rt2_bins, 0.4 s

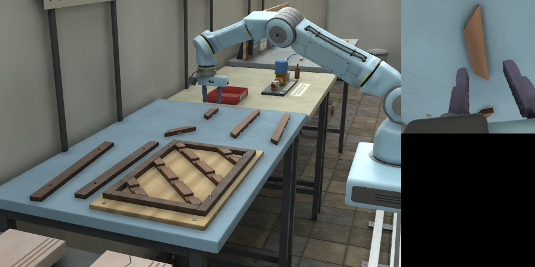R 718 -131 60, 0 0 -100, -100 -3 0, 40. Base. Camera 78 1517 530, 35 -88 -32, -93 -37 -1

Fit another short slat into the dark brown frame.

0 128 128 114 128 128 128 113 128 128 128
